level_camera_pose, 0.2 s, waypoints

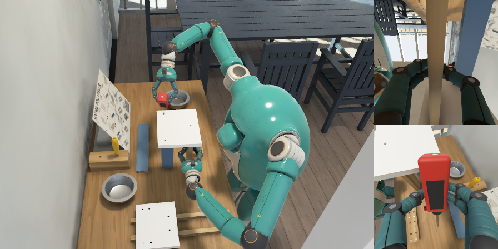R -72 919 1143, -9 71 -70, -99 -2 10, 35, tips 0 -26 144, 12 26 146, -12 26 146. L 50 1051 969, -8 2 100, -100 -3 -8, 11, tips 0 14 145, 12 -14 146, -12 -13 146. Base. Camera 1283, 2 68 73, 100 -4 0
R482730536491571430401498510035t500500500i500500500m500500500 L513763492492502600400497492011t500500500i500500500m500500500 B500500500

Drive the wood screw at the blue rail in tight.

R482715529487555417401497513020t500536482i500469487m500468487 L513763492492502600400496492000t500465478i500530483m500529484
